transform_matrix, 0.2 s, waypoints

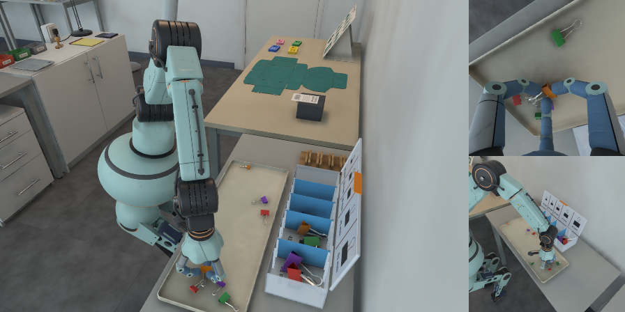R 262 -438 18, 0 0 -100, 87 49 0, 18, tips 0 -18 131, 15 8 132, -14 7 132. Base. Camera 443 -885 714, -19 79 -59, 97 23 0
matrix: -0.493 0.870 0.005 0.262 0.870 0.493 0.001 -0.438 -0.002 0.005 -1.000 0.018; gripper: 0.018; thumb: 0.000 -0.018 0.131; index: 0.015 0.008 0.132; middle: -0.014 0.007 0.132
base: 0.000 0.000 0.000

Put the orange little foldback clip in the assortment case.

matrix: -0.579 0.815 0.006 0.277 0.815 0.579 -0.003 -0.404 -0.006 0.003 -1.000 0.039; gripper: 0.003; thumb: 0.000 -0.016 0.130; index: 0.011 0.006 0.129; middle: -0.010 0.006 0.130
